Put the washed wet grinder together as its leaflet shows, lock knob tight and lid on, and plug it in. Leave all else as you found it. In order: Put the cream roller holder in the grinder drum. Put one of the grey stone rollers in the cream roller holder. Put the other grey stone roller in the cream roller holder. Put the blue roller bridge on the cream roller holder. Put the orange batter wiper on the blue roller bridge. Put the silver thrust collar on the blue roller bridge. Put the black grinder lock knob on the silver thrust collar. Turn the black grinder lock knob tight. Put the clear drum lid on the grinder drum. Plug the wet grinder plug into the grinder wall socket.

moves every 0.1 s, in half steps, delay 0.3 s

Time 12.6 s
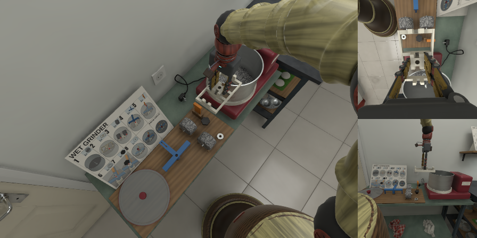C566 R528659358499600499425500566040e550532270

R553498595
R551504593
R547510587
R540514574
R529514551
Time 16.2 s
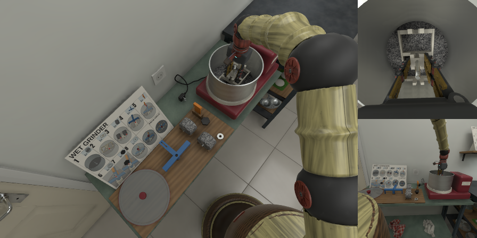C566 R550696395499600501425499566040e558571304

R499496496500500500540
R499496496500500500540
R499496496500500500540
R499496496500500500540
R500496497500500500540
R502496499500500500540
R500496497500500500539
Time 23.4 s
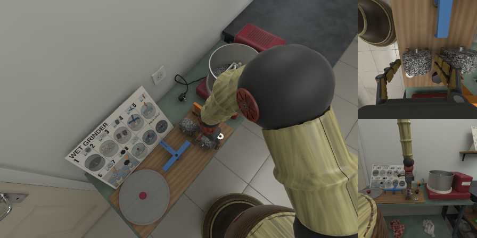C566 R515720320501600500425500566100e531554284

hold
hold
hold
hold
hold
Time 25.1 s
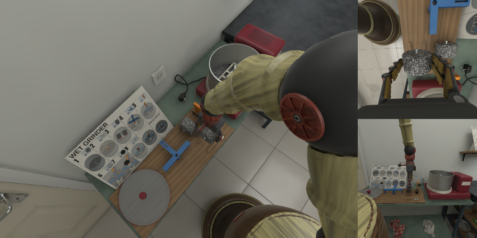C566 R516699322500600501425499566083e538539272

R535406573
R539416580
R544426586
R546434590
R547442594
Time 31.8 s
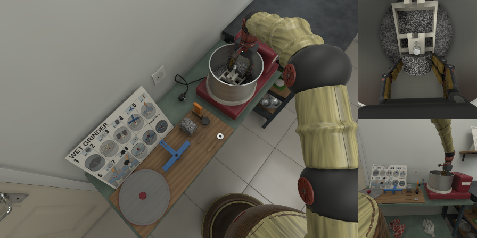C566 R559699405499600501425499566083e563583309

hold
R502494496
R500484497
R499468496
R499446496
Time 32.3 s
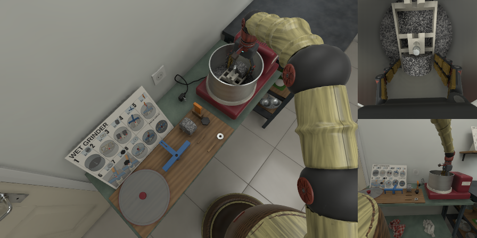C566 R559699405499600501425499566100e563583309

R499432496
R500426497
R499428496
R500426497
R499426496
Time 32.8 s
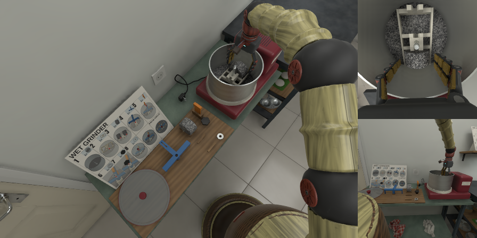C566 R559691405499600501425498566100e563577307

R490430485
R475438471
R450450447
R429462428
R417474414
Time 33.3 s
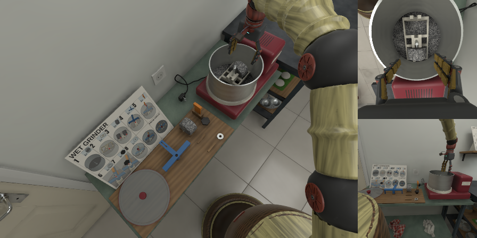C566 R558672404499600501425499566100e563569303

R414482414
R417488414
R417494414497500500500
R417502414
R416508412
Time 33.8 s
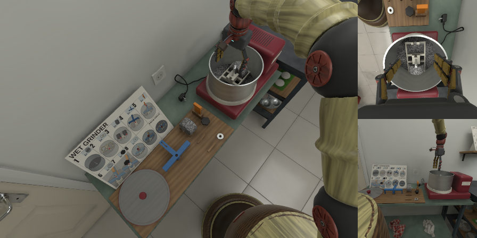C566 R539665386500600502425498566100e555552291

R417514414
R418520416
R421530416
R423540419
R427552424
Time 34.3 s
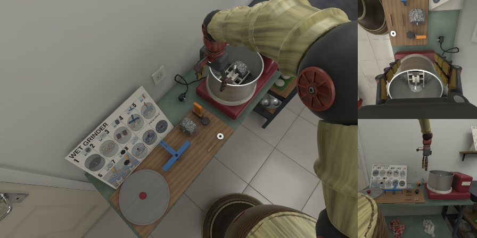C566 R518668365500600501425499566100e545542280

R431564431
R443580440
R454590449
R467594464
R481590477
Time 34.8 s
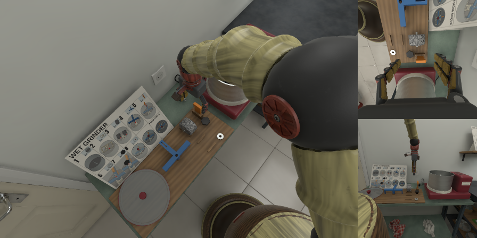C566 R501679349500600501425500566100e535542274

R492570489
R498544494
R502516499
R503504498
hold
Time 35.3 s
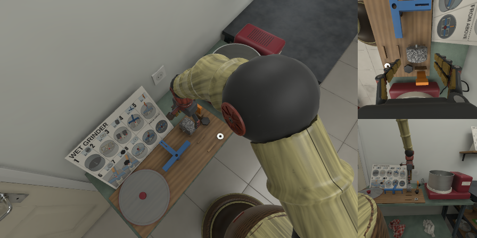C566 R492703340500600500425500566100e526553279

hold
hold
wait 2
R503496500
hold
hold
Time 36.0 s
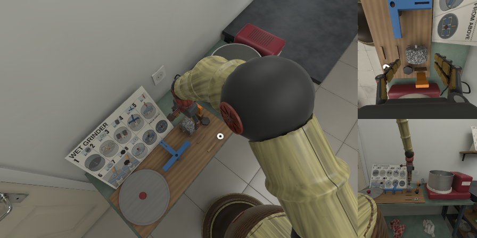C566 R492705340500600501425500566100e525554280

hold
R502506499
R500518497
R501536494
R501546494
R503554493
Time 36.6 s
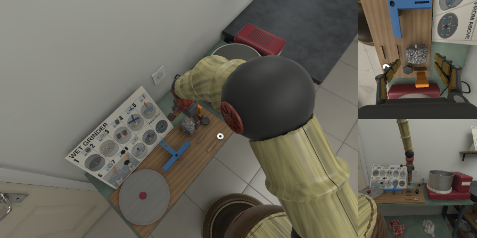C566 R493705341500600501425499566100e525555280

R502550496500500500500
R500536497
R502522499
R502508499
hold
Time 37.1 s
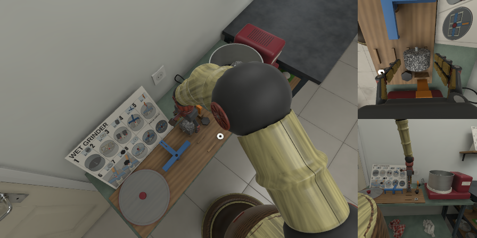C566 R493716340500600500425500566100e522562285

hold
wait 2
R502498499500500500460
R502498499500500500460
R500498497500500500460
hold
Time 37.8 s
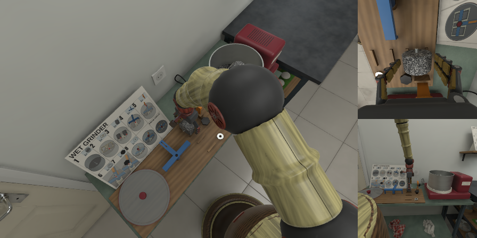C566 R493720340500600500425500566100e522565286

hold
R502496499500500500460
R502496499500500500465
hold
hold
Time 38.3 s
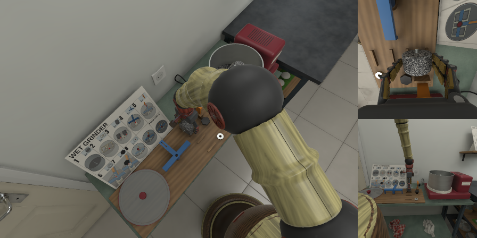C566 R492721340500600500425500566085e522565286

hold
hold
hold
hold
hold
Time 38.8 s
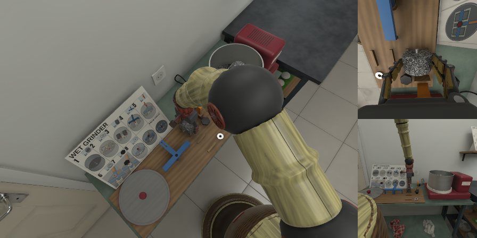C566 R492721340500600500425500566083e522565286

R502484499
R503466500
R502434503
R505406504
R511382509
R519378516
R527380528
R533388533
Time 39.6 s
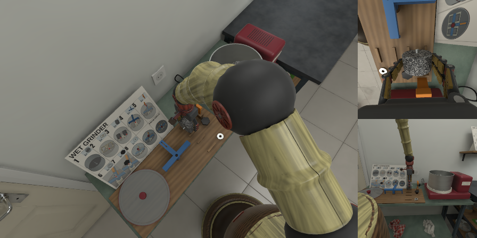C566 R493711340500600500425500566083e524558282

R542390542
R548396547
R554402552
R559408556
R564416560
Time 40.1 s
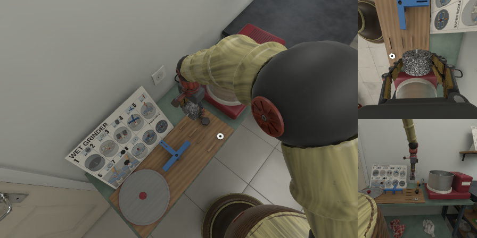C566 R500684347500600500425500566083e534544275

R569424564
R573434568
R575444572
R578456575
R579472574
